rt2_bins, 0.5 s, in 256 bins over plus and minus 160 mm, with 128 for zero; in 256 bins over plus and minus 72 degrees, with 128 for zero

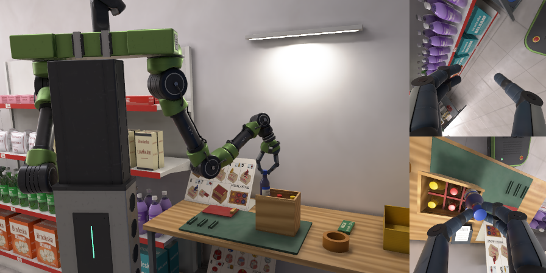R 371 -613 1061, -2 19 -98, 0 98 19, 14, tips 0 -15 145, 12 15 147, -12 16 146. L 256 247 968, 54 8 -84, -83 -12 -55, 59, tips 0 39 145, 12 -38 146, -12 -38 146. Base. Camera -1181 -481 1487, 98 10 -16, 9 -100 -3

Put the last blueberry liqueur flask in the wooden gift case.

0 129 125 59 133 128 128 255 128 128 128 128 128 128 128 128 128 128 128 128 128 128 128 134 128 128 128 128 128 128 128 128 128 128 128 128
